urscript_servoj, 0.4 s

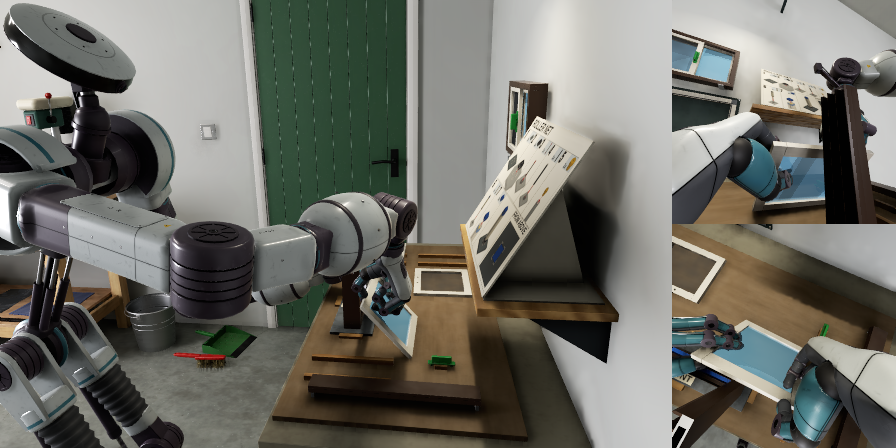R joints 102 22 -88 85 -89 83 -110, 677 82 132, -68 20 -71, 72 -2 -69, 11, tips 24 35 134, 26 77 136, 8 55 82. L joints 24 17 8 102 96 -41 -37, 714 219 99, 48 -76 -44, -70 -3 -71, 0, tips 22 -48 152, 30 -65 154, 6 -66 153. Torso joints 488. Base. Camera 805 -997 653, -17 94 -28, 99 17 -4
servoj([1.7821, 0.3821, -1.5379, 1.4784, -1.5599, 1.4423, -1.9171]) # right
rq_move(232) # right
set_thumb([0.024, 0.035, 0.134]) # right
set_index([0.026, 0.077, 0.136]) # right
set_middle([0.008, 0.055, 0.082]) # right
servoj([0.4125, 0.2975, 0.1384, 1.7851, 1.6716, -0.7161, -0.6539]) # left
rq_move(255) # left
set_thumb([0.022, -0.048, 0.152]) # left
set_index([0.030, -0.065, 0.154]) # left
set_middle([0.006, -0.066, 0.153]) # left
set_torso([0.488])
set_base([0.000, 0.000, 0.0000])

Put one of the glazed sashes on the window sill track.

rq_move(207) # right
set_thumb([0.024, 0.028, 0.133]) # right
set_index([0.025, 0.087, 0.135]) # right
set_middle([0.008, 0.054, 0.093]) # right
servoj([0.4122, 0.2976, 0.1385, 1.7859, 1.6712, -0.7156, -0.6530]) # left
set_thumb([0.026, -0.079, 0.138]) # left
set_index([0.029, -0.044, 0.144]) # left
set_middle([0.007, -0.057, 0.149]) # left
set_base([0.000, 0.000, -0.0002])
